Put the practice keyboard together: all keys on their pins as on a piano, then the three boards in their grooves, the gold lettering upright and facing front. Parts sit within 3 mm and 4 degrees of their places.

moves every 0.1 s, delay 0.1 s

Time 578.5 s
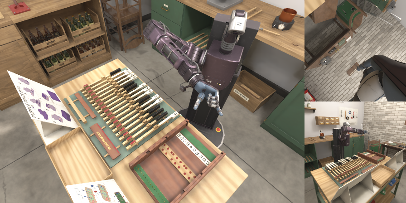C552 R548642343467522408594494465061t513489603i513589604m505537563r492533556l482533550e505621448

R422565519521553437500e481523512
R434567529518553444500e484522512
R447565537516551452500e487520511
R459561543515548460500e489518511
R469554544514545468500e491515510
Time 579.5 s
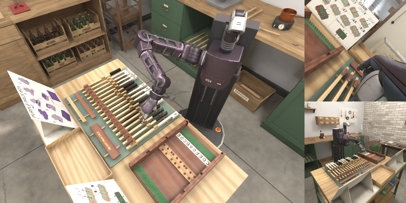C552 R502700380497600497428496431061t513489603i513589604m505537563r492533556l482533550e494639458

R500503505502504498500
R501500501501501500500
hold
hold
hold
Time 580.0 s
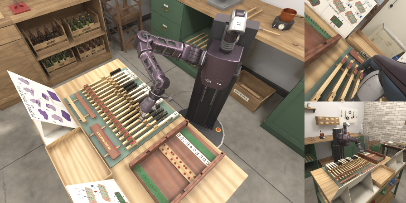C552 R501702382500600500423500436061t513489603i513589604m505537563r492533556l482533550e494639458

hold
R502499499
hold
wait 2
R502501500t500507501i500493501
R504504500501500501500t500511498i500489497
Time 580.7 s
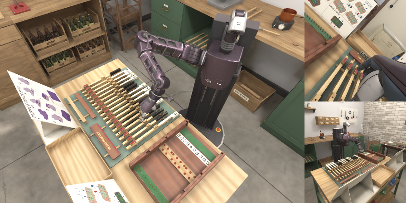C552 R502702382500600500423500436054t513494604i513584605m505537563r492533556l482533550e494639458

R505507499502500502500t500512494i500486490
R506510499503500503500t500512488i500488487
R508513499503500503500t500511489i500490491
R510516499504500503500t500508495i500498499
R511518499505499504500t500506499i501494499m501500498r500500499
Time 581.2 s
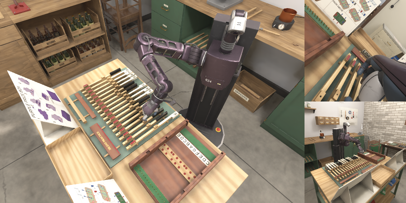C552 R505708382495600505423500436029t513511592i513568593m505537563r492533556l482533550e495639451

R511520499505499504500t500500499i500498499m500500499
R510520498504500504500t500501498i500499498
R509520499504500504500i500499499e506503477
R507519499503500503500t500503499i500498499e505504481
R506518500502500502500t501510498i502489497m500500499r500501499l500500499e503505486
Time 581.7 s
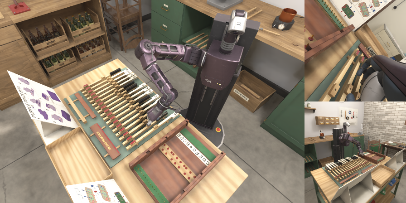C552 R509719381488598513424500435025t513513591i513564591m505537562r492533555l482533550e497641438

R504515500502500501500t500501500i500500501m500500501r500500501l501500500e502507489
R503512500i499503501r500500501
R502509500i499505501l500500501
R501505500t500498500
R501502500
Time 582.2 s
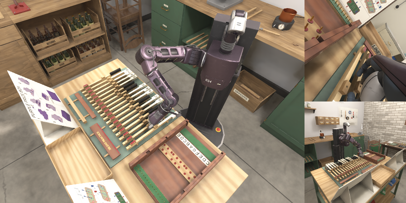C552 R510725381488598515424500435023t513515591i513564591m505537563r492534556l482533550e498644434

hold
hold
R502508501500500501500t501505500i501495500
R503515502
R502514501i501495500
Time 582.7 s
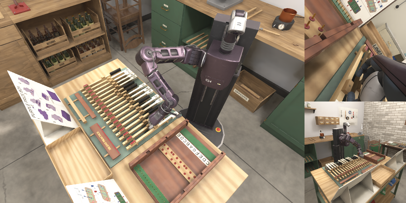C552 R510729382487598515424500435018t514518591i514560591m505537563r492534556l482533550e498646433

R501509501i500495500
Rt500502500i500495500
Rt500502500i500495500
Rt500498500i501496501
hold
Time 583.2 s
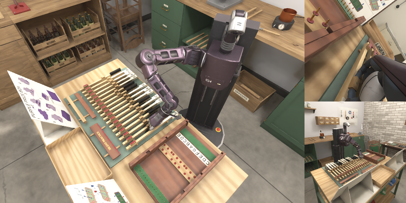C552 R510731382487598515424500435014t514518591i515553592m505537563r492534556l482533550e498648432

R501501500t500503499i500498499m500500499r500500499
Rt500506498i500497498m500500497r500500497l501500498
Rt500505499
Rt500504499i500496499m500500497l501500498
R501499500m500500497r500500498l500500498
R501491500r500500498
